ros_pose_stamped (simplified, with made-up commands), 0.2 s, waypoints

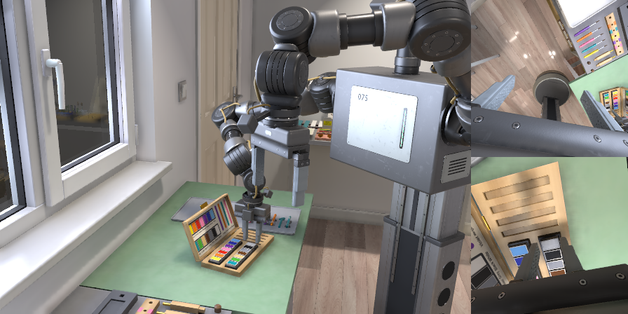R 287 -347 52, 0 0 -100, -52 85 0, 34. L 599 178 457, 0 0 -100, 0 -100 0, 110. Base. Camera 1090 808 756, -51 -81 -29, -85 53 2
right_pose: {position: {x: 0.2873, y: -0.3468, z: 0.0522}, orientation: {x: -0.273, y: 0.962, z: 0.002, w: 0.001}}
right_gripper: {position: 0.0342}
left_pose: {position: {x: 0.5988, y: 0.1777, z: 0.4570}, orientation: {x: 1.000, y: 0.000, z: 0.000, w: 0.000}}
left_gripper: {position: 0.1100}
base: {forward: 0.0000, left: 0.0000, turn_left: 0.000}

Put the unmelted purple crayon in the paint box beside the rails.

right_pose: {position: {x: 0.2628, y: -0.3690, z: 0.0677}, orientation: {x: -0.273, y: 0.962, z: 0.001, w: 0.000}}
right_gripper: {position: 0.0349}
left_pose: {position: {x: 0.5979, y: 0.1782, z: 0.4570}, orientation: {x: 1.000, y: 0.000, z: 0.000, w: 0.000}}
base: {forward: 0.0000, left: -0.0001, turn_left: 0.000}
